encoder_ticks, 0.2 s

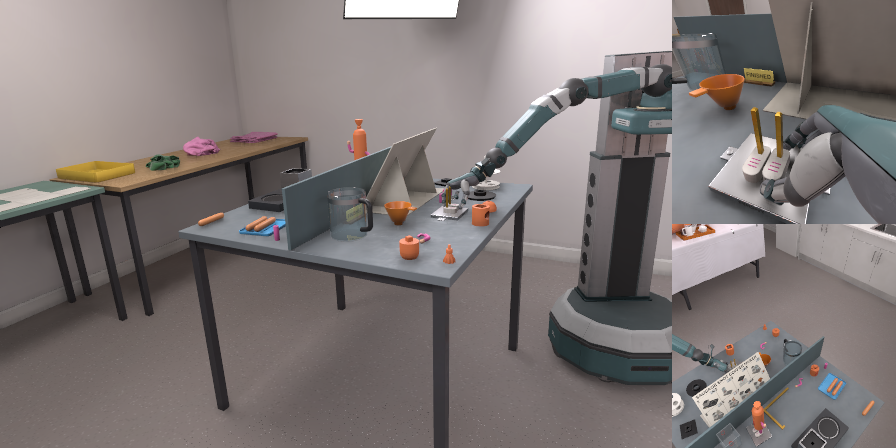R joints 75 86 46 -5 56, 308 -770 31, 59 -28 -76, -44 -90 -1, 26, tips 15 18 124, 15 73 125, 7 45 63. Torso joints 725. Base. Camera 2026 -981 536, -94 -12 -31, -11 99 -7
2898,3031,2572,1993,2680,26,15,18,124,15,73,125,7,45,63,725,0,0,2048

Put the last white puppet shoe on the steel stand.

2899,3040,2563,1992,2680,11,16,37,120,17,55,121,7,45,63,725,0,0,2048
